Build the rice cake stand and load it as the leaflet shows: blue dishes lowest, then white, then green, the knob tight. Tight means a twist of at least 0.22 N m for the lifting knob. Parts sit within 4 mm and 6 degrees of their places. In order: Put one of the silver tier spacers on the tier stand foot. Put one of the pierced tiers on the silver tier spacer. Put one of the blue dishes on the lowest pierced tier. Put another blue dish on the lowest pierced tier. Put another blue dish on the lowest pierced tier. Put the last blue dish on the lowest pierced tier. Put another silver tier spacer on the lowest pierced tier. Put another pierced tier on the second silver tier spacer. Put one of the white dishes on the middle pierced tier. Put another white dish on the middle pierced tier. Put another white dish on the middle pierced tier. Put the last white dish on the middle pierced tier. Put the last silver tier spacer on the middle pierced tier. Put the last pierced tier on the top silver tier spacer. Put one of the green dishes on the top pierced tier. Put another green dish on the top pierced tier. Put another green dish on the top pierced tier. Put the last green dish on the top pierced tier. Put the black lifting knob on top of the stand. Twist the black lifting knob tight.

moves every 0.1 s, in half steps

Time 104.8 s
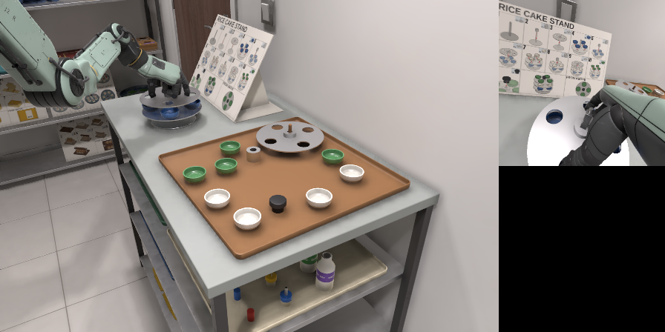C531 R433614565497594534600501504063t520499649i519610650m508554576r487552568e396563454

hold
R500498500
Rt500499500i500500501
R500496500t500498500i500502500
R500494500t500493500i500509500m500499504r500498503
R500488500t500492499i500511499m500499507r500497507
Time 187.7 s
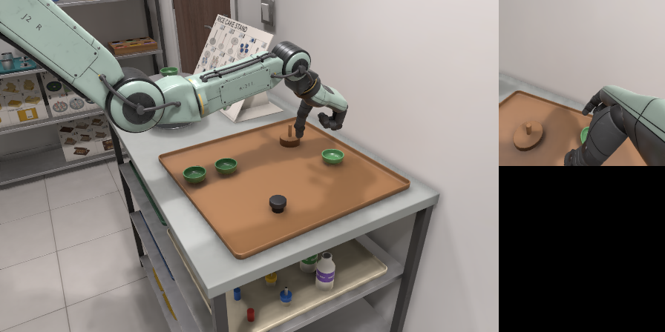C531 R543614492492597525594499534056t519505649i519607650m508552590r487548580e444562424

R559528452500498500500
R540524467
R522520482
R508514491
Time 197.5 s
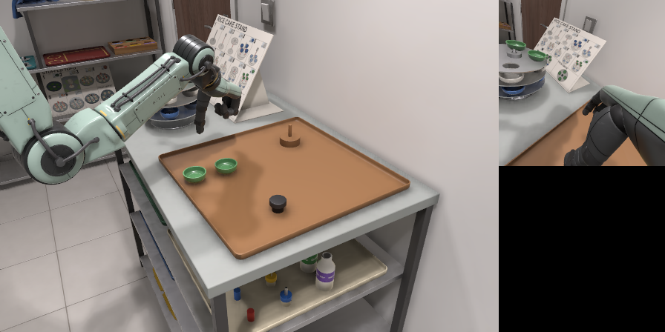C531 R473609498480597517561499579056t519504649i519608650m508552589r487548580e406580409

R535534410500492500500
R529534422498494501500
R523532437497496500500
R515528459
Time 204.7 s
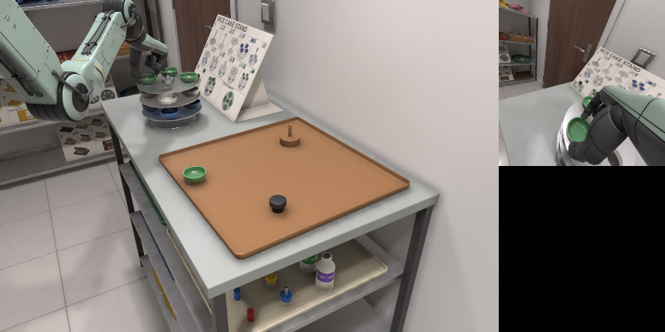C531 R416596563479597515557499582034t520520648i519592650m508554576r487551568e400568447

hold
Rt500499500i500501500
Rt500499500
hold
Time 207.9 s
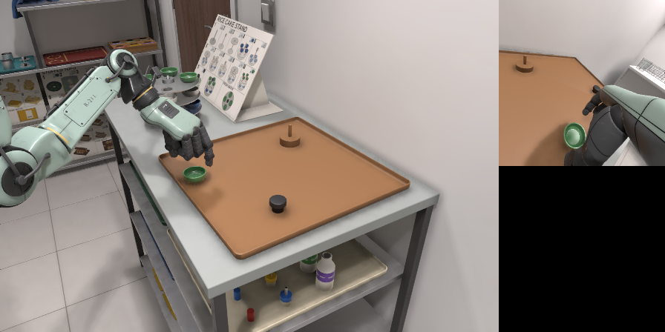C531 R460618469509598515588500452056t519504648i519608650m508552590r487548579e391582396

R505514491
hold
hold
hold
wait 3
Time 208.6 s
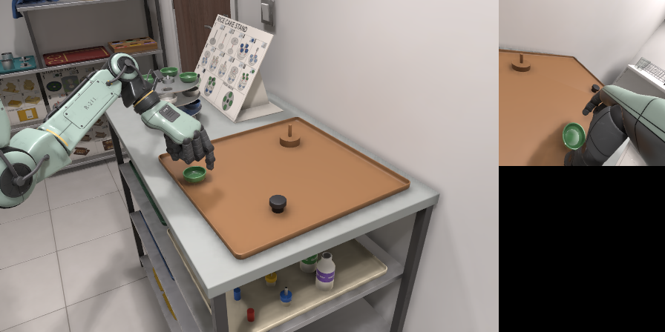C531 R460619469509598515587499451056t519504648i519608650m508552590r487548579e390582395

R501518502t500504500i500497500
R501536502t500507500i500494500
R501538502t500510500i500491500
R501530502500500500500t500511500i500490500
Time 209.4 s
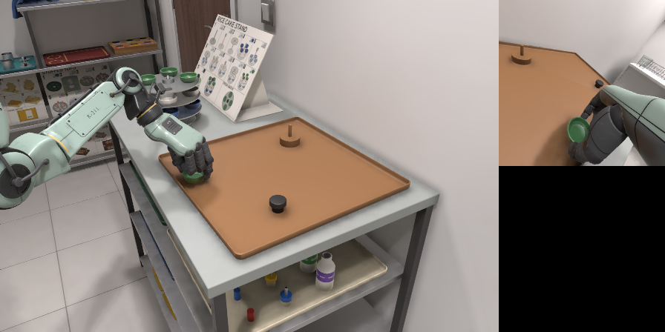C531 R460627469509598515587499451033t519520649i519593650m508552589r487548579e390582394

Rt501514498i502485498m500500496r500500496
Rt501516497i502484497m500500496
Rt501518497i502482497m500500496r500500497
Rt501518497i502482497m500500496r500500497
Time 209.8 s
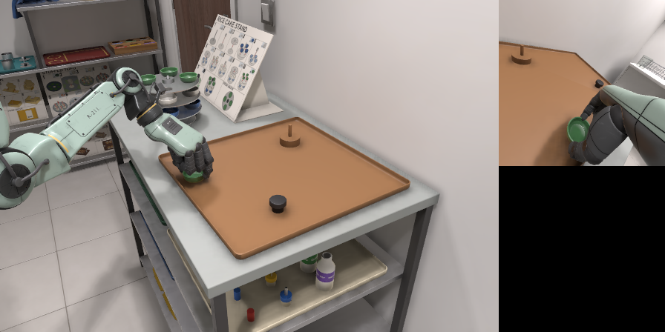C531 R460628469509598515587499451031t520521648i520591650m508552585r487548575e390582394

Rm500500496r500500497
Rt501518497m500500496r500501497
R500498500m500500496r500501497
R500486503
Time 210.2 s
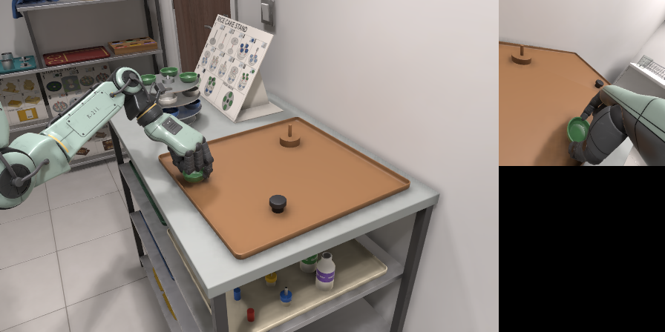C531 R460627469509598515587499451031t519521648i520590650m508553579r487549571e390582395

R498470510500498500500m500501497r500501497
R488458533500494500500
R482452556498492501500
R476450574498490501500m500501499r500502499
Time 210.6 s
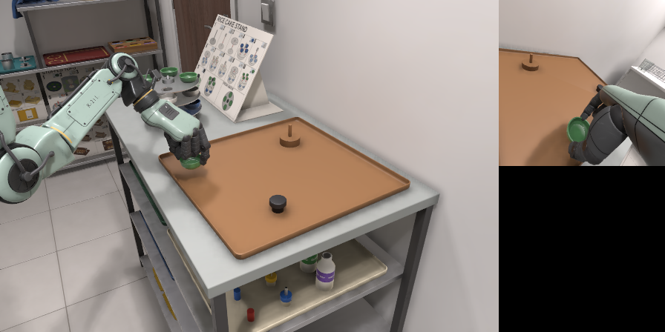C531 R458619476509598515589499454032t519521648i520590650m508554577r487550568e392582400

R473452581500488500500
R473456584500488500500
R472456585500486500500
R472456585501486502500
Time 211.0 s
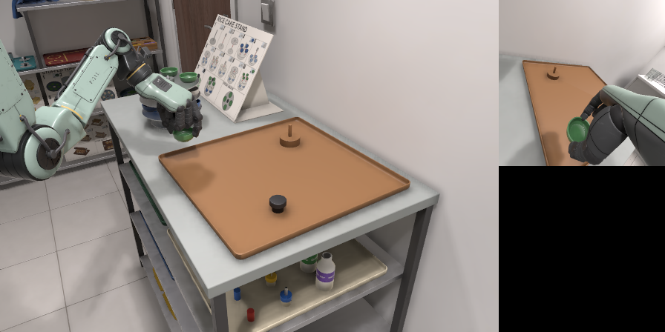C531 R452609494508599515593498463032t519521648i520590650m508554576r487552568e396580414

R472456585501484502500
R472456585500484500500
R472458585500484500500
R472456585501484502500
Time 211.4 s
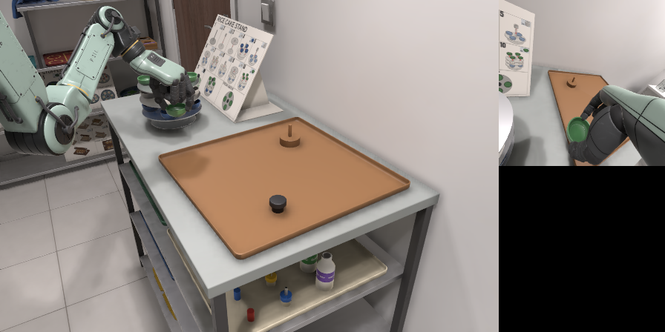C531 R445599513506599516596498474032t519521648i520590650m508554576r487552568e397576430

R473456584501486502500
R473456584501486502500
R472458585501486502500
R472464585501488502500
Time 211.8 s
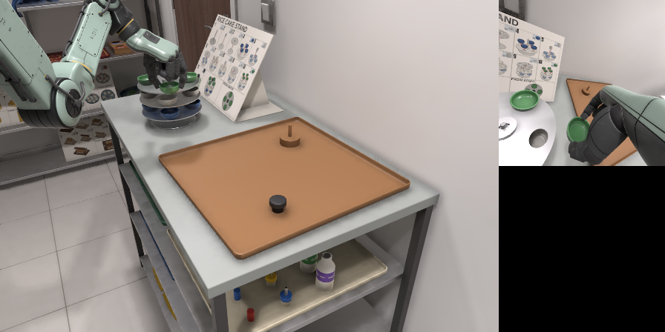C531 R439590532504599516599499484032t519521648i520590650m508554576r487552568e397569445

R472476582502488499500
R478498567502490499500
R482516548501494502500
R492524525501496502500
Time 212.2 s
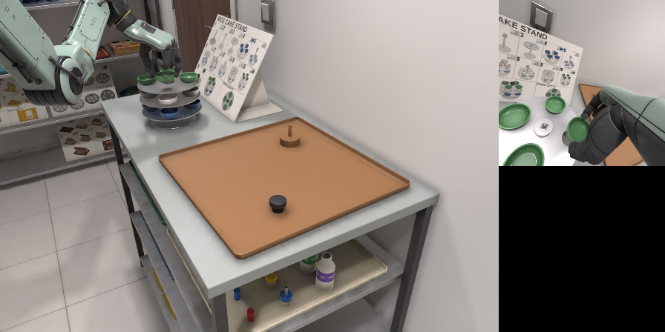C531 R434589547503599516600499491032t519521648i520590650m508554576r487552568e395562456

R498522507503496500500
R500514500
hold
hold
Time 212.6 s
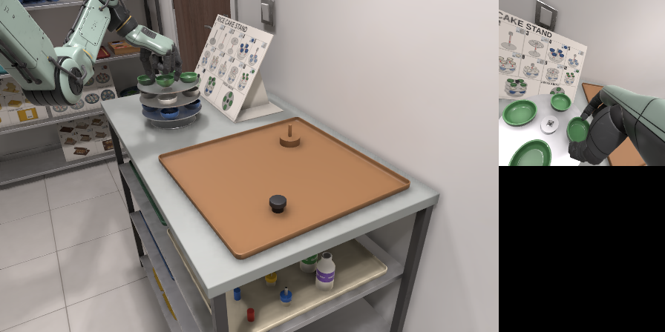C531 R433592548502599517600499493032t519521648i520590650m508554576r487552568e395563455

Rt503518497
hold
hold
hold
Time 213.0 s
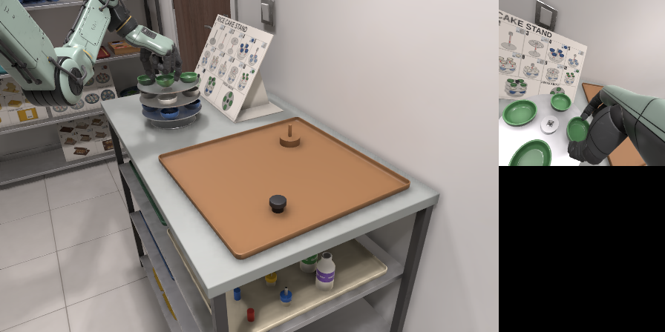C531 R434592549502599517600499493032t521521648i520590650m508554576r487552568e395563455

R502508499
R502516499
R502518499t500518497
R502512499
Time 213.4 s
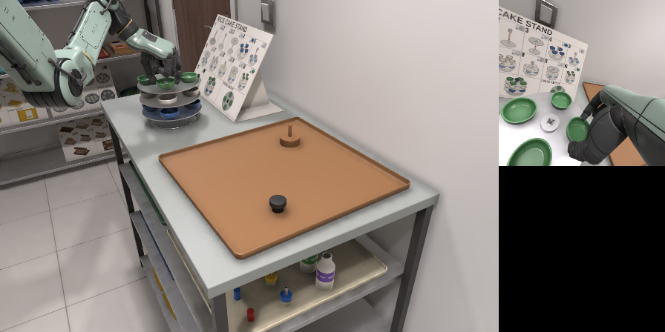C531 R434595548502599517600499493032t521521648i520590650m508554576r487552568e395564454

R502506499
hold
hold
R500500500t501514498i502487498
R500502500t500505500i500495500
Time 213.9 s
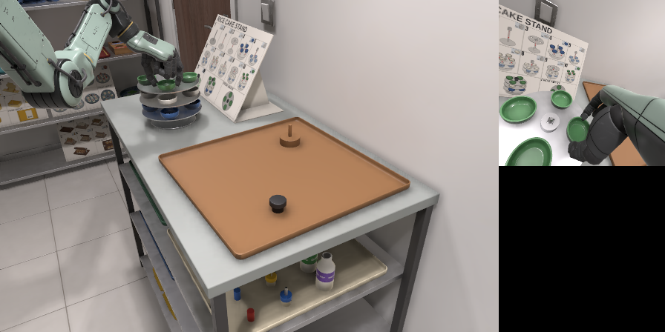C531 R434596548502599517600499493032t520521648i520591650m508554576r487552568e395564454

Rt500499500i500501500
hold
Rt500499500i500501500
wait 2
R500488500t500497500i500503500
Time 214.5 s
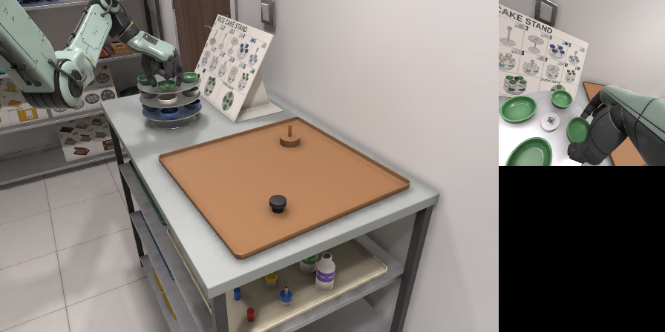C531 R434596548502599517600499493036t520519649i519593650m508554576r487552568e395564454

R499470498t500495500i500505500m500499505r500498505
R505456491500498500500i500505500m500500507r500497508
R517450476497496500500m500500507r500497508
R532462453497494500500m500500507r500499506
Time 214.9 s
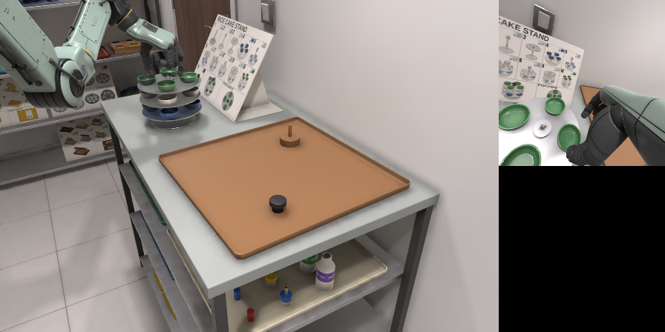C531 R436586545502599517600499495043t520514649i519598650m508554583r487549576e396564454

R548482432497490500500m500499506r500500504
R557502418497490500500m500499505r500500503
R558516413497490500500m500499503
R557524415494488499500
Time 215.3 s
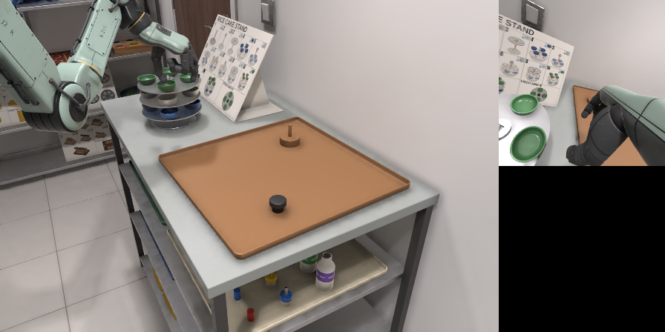C531 R448587527501599515600499503042t520514649i519598650m508553589r487549579e400571441

R558524416494486499500
R558524416496488498500
R558526416496488498500
R558526416496486498500
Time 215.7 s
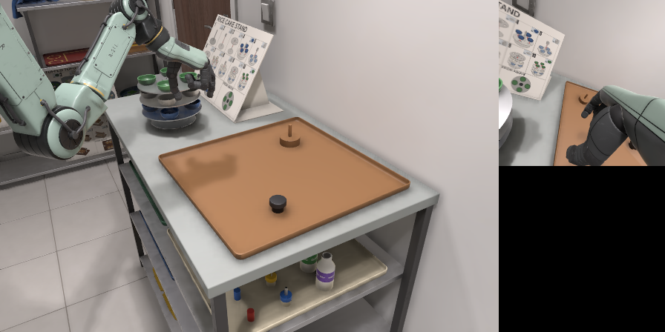C531 R460592510500599512599499512042t520514649i519598650m508552589r487549579e402577425

R557524415496486498500
R555524416496486498500
R557524418496486498500
R558524416494486499500
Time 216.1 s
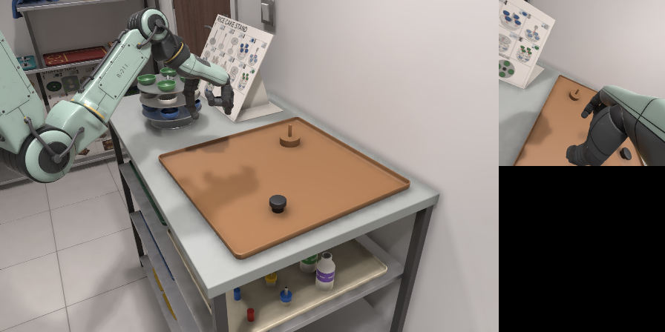C531 R474598489499600509597499525042t520514649i519598650m508552589r487549579e401580412

R557526415494486499500
R557526415495488497500
R557524418495488497500
R557524418496486498500
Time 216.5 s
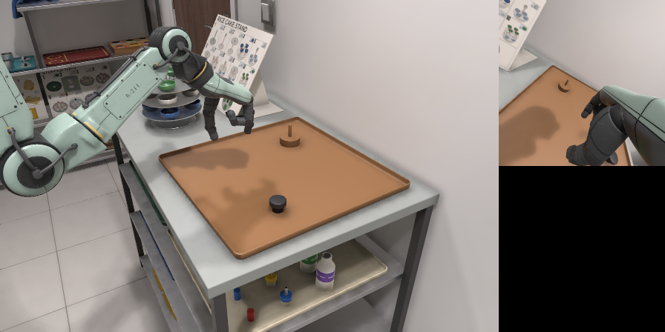C531 R487604471499600505593499536042t520514649i519598650m508552589r487549579e400581404

R558524416496486498500
R558524416496488498500
R557526415496490498500
R555526416496490498500
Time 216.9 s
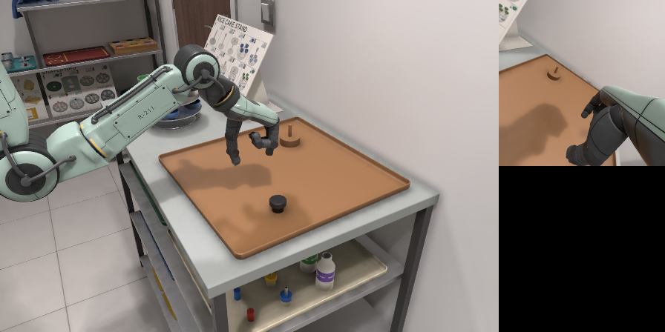C531 R499610452499600502590500545042t520514649i519598650m508552589r487549579e400581401

R555526419496490498500
R550526428497492497500
R540528441499494498500
R527526460497496500500
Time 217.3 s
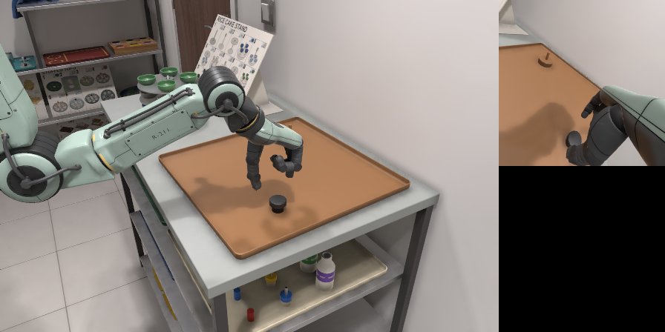C531 R509616437499600501587500550042t520514649i519598650m508552589r487549579e404581399

R515520477497498500500
R507512489
R502506496499500498500
hold
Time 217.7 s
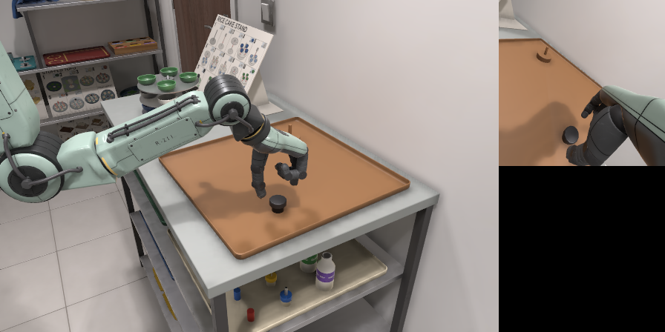C531 R511618435500600500586500551042t520514649i519598650m508552589r487549579e405581399

R498500501
hold
hold
hold
R501520502t499503500i500498500
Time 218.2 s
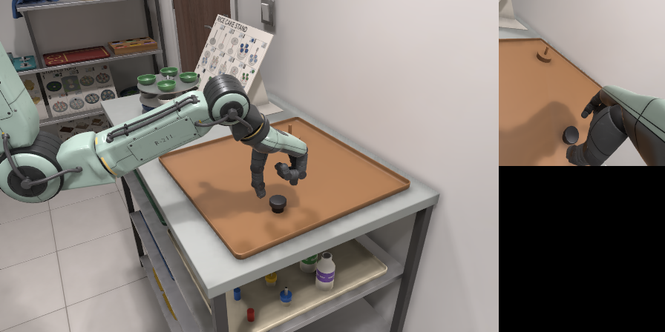C531 R511618435500600500586500551042t520514649i519598650m508552589r487549579e405581399

R503540500t499506500i500495500
R501544502t500509500i500491500
R501534502t500511500i500489500
R500520500t500511500i500489500
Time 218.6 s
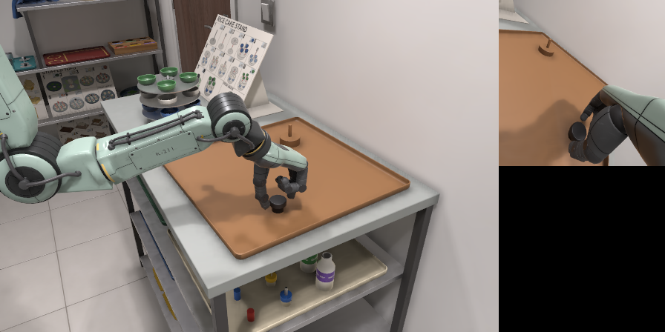C531 R511627435500600500586500551027t519524649i520588650m508552589r487549579e404581399

Rt500510500i500495500
Rt500502500i500494500
Rt500503500
Rt501502499i501494499
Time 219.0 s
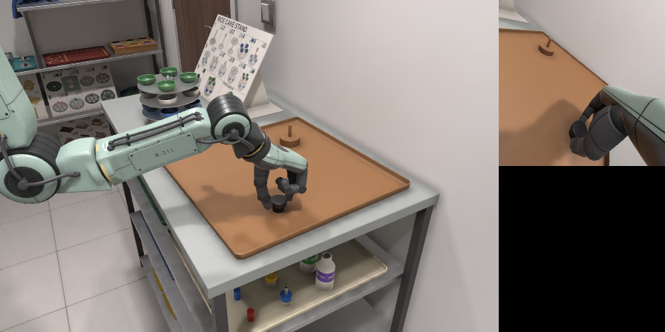C531 R511627435500600500586500551020t519528649i520583650m508552589r487549579e404581399

Rt501509498i501491498m500500497r500500497
R500500500500498500500t501513497i502487497m500500496
Rr500500496
Rt501514497i502486497m500500496r500500497
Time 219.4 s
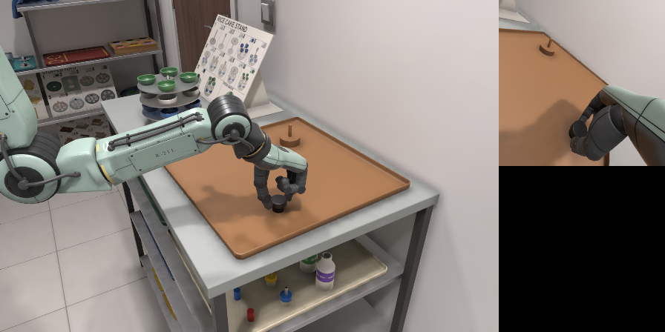C531 R511627435500600500586500552018t519530648i520582650m508552586r487549576e404581399

R500496500m500500496r500500497
R500480500m500500496r500500497
R498460501m500500496r500500497
R497436505m500500496r500501497
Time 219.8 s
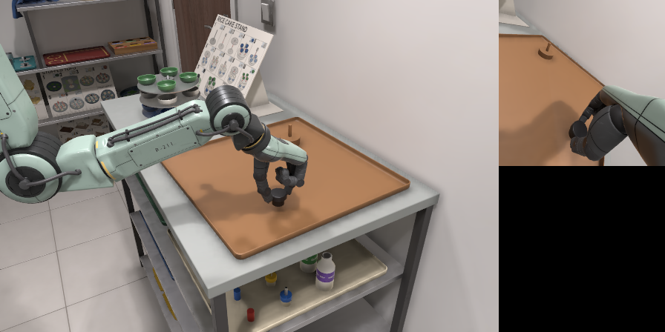C531 R511621435500600500586500551018t519530648i520581650m508553580r487549572e405581399

R493416514
R484410528m500501497r500501497
R474416544
R462432564
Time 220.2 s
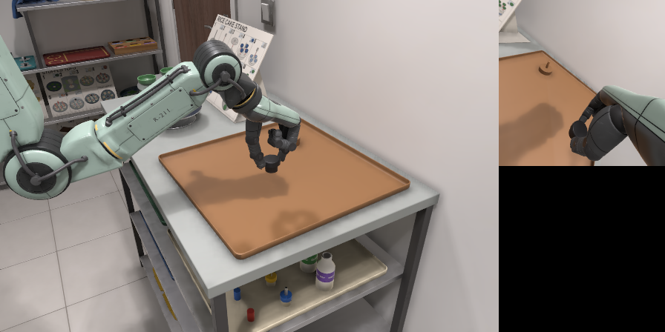C531 R507602443501600500586499551019t519530648i520581650m508553577r487550569e407581400

R454452576m500501499r500501498
R450470585
R447482587
R446486588
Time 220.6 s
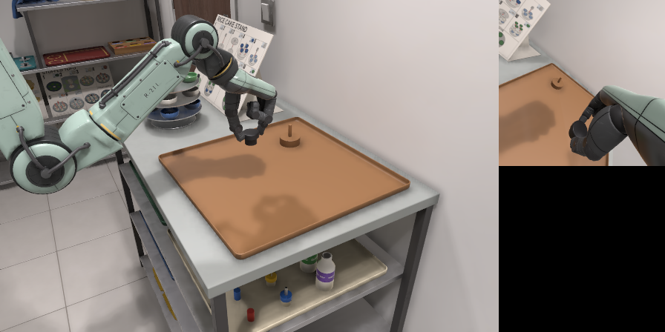C531 R495596461500600499586500551019t519530648i520581650m508554576r487551567e406580404

R446488588
R449488589
R449488589501494502500
R447488587501482502500
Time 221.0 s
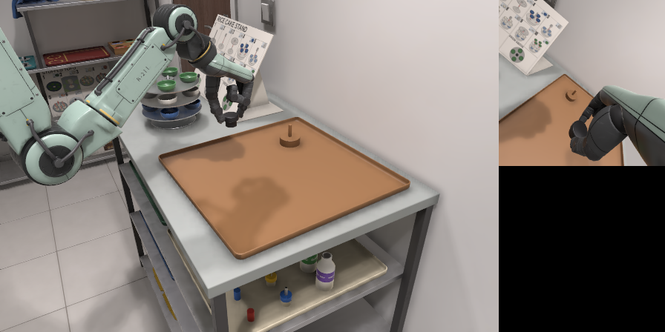C531 R484594481500600499584500554019t519530648i520581650m508554576r487551567e406580410

R447488587500470500500
R451490582500464500500
R454490576501464502500
R457490574503464500500
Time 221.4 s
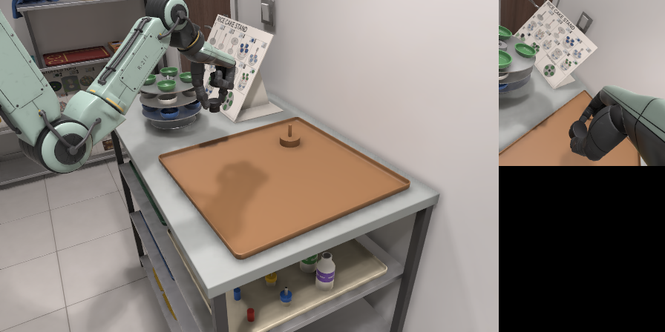C531 R473592499501600499567500574019t520530648i520581650m508554576r487551567e408578416

R459490570503464500500
R461490566501464502500
R462490564501464502500
R462492564501464502500
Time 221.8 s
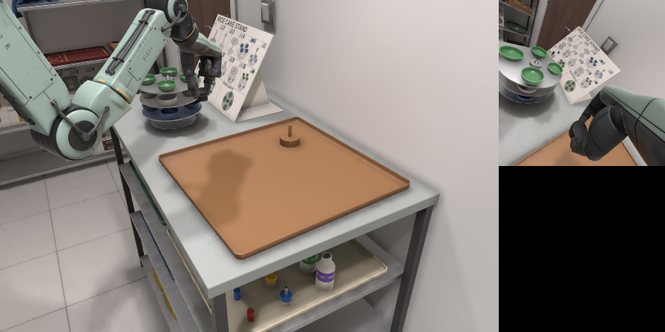C531 R464589514501600499545500589019t519530648i520581650m508554576r487551567e411576424

R462492564501464502500
R464492560501464502500
R464492560503464500500
R463490562503464500500
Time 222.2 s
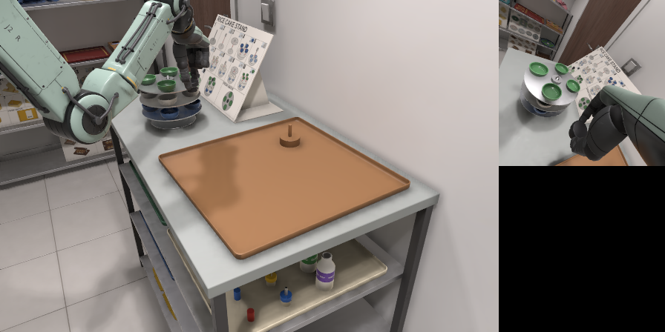C531 R455588528501600499519500598019t519530648i520581650m508554576r487551567e414572432

R464490563501464502500
R462490564501464502500
R462490564501464502500
R460490569503464500500
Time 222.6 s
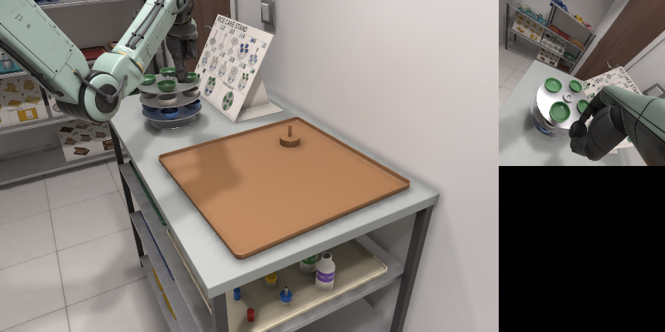C531 R447586542501600499491501600019t519530648i520581650m508554576r487551567e417566443

R459490570503466500500
R457492574501466502500
R456494575501466502500
R460498569503472500500
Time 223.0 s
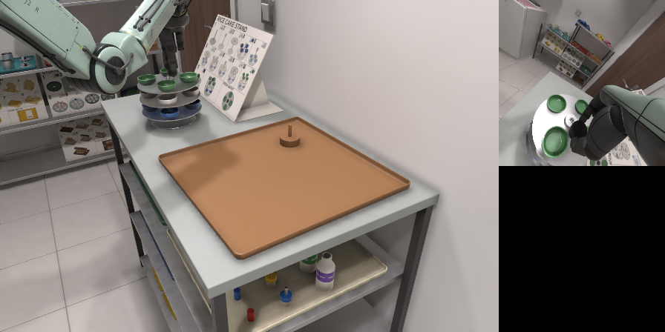C531 R437585558500600499466501594019t519530648i520581650m508554576r487551567e419557457

R466502556503478500500
R479508535503486500500
R490510519503492500500
R498508507500496500500
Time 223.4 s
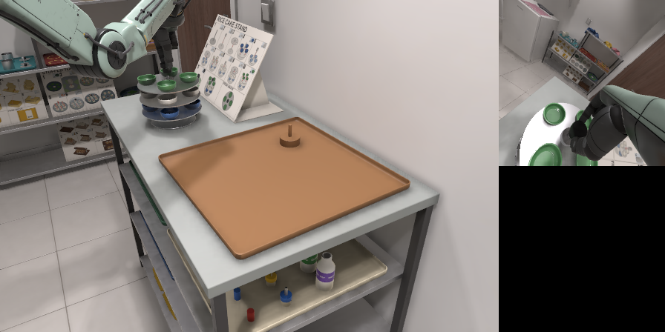C531 R432586566500600500457500590019t519530648i520581650m508554576r487551567e419551463

R501502502
hold
hold
hold
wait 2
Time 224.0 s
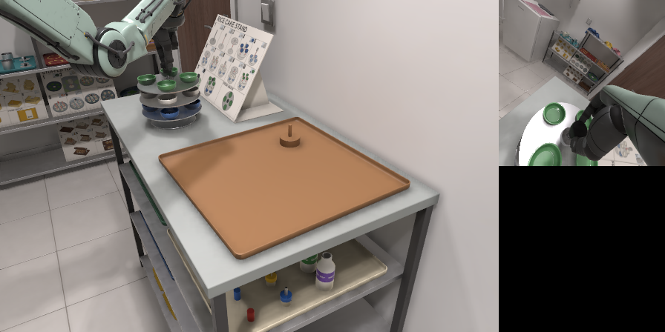C531 R433587566500600500457500590019t519530648i520581650m508554576r487551567e419551464

R500508497
R499516496501500502500
R500516497
R500510500
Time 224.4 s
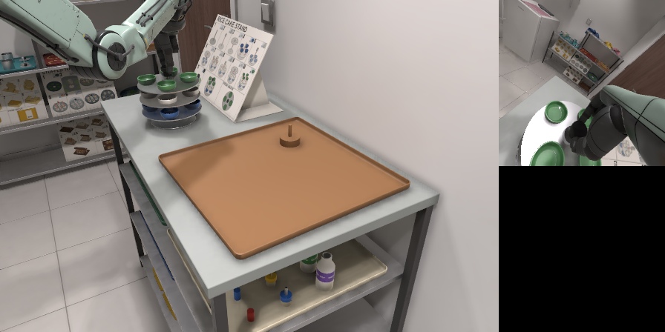C531 R433589565500600500457500590019t520530648i520581650m508554576r487551567e419552463

R500508500
R499508498
hold
hold
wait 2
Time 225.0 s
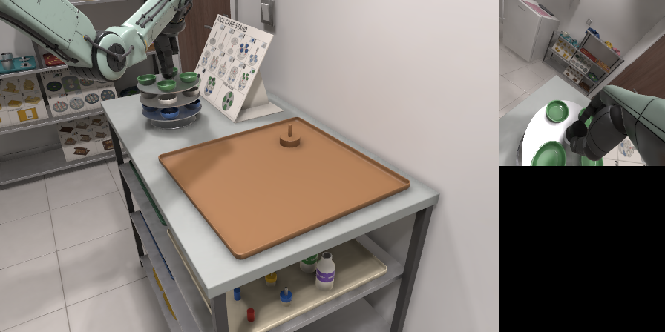C531 R432590565500600500457500590019t520530648i520582650m508554576r487551567e418552462

R501500502500514500500
R501500502500530500500
R500500500502548499500
R500502500500562500500
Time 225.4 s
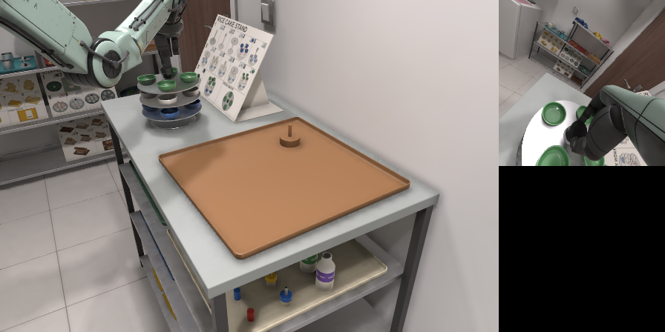C531 R432590565500600501477499597019t520530648i520581650m508554576r487551567e415556459

R500502500500568500500
R501502502499570498500
R501502502499570498500
R500502500500570497500
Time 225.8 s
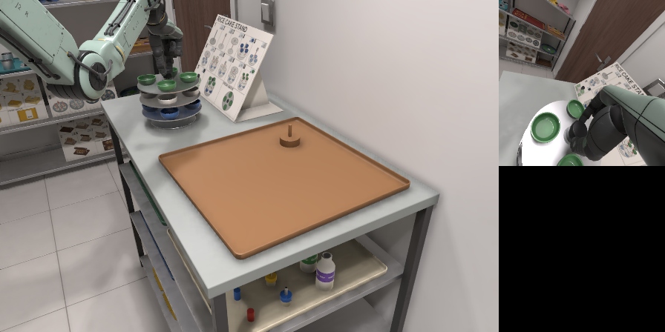C531 R433590565499600500529500596019t519529648i520581650m508554576r487551567e407561456

R500502500500570497500
R500502500500570500500t502513497i502488497r500501500
R500502500500572500500
R500502500499574498500
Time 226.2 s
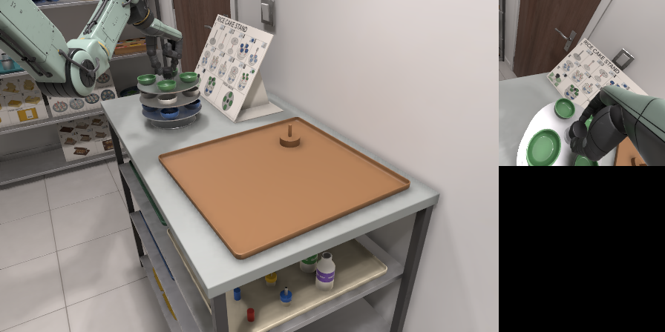C531 R433590565499600502574500567019t519529648i521581650m508554576r487552567e401559460

R500502500497574500500
R500502500497576500500t502515497i501487497
R500502500497576500500
R500500500497566500500
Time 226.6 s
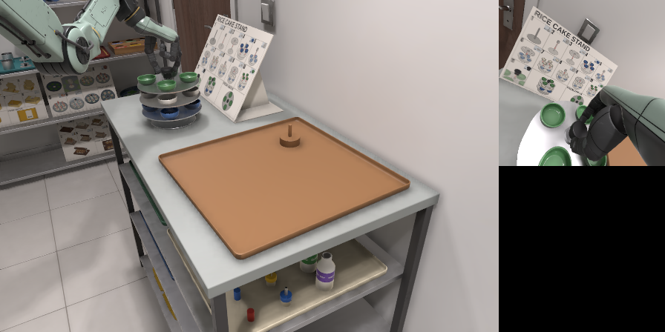C531 R433590565499600502599500516019t519529648i520581650m508554576r487552567e397549471

R500500500497550500500
R500500500497530500500t503514497
hold
hold
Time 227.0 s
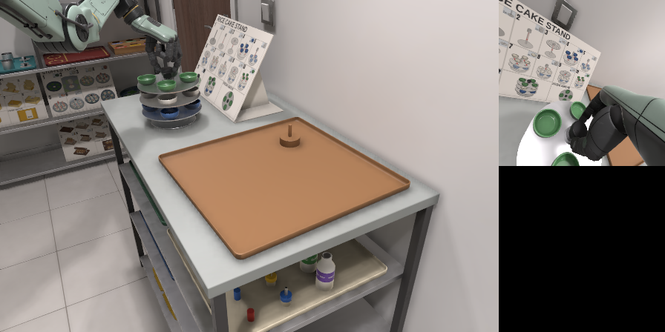C531 R433590565500600501600500491019t519529648i520581650m508554576r487552567e396541478

R500500500500500500500t500509498i501491498
Rt500502499i501499499m500500502r500500501
Rt500495500i500505500m500500503r500499503
Rt496496500i503504500m500500504
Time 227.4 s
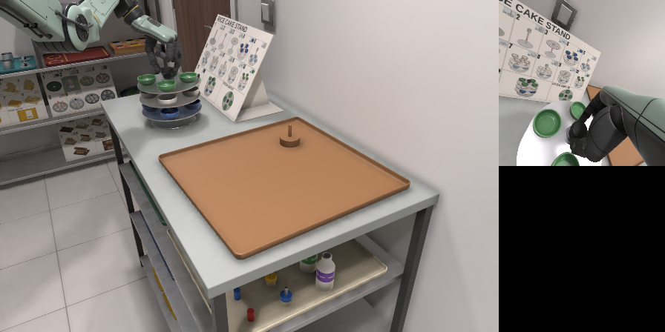C531 R433590565500600501600500491023t519527648i520584650m508554578r487551569e396541478

Rt489499500i511501500r500499503
Rt482505500i518495500m500500502r500500502
R500500500t481510500i519490500m500500502r500500502
Rt487511500i511490500r500500502
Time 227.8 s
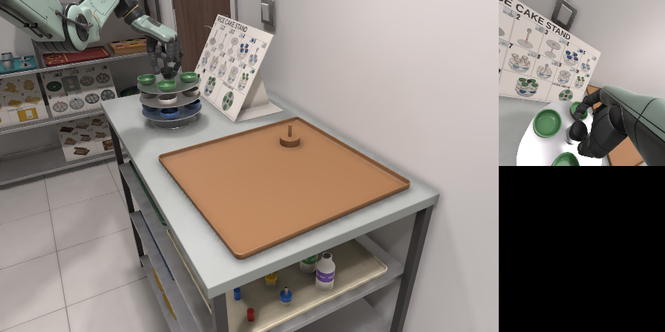C531 R433591565500600501600500491016t499531649i541578650m508554581r487551572e396541478

Rt498511500i502490499m500500502
Rt506511500i495490499
Rt508510500i493491498r500500501
Rt509505500i495494498m500500501
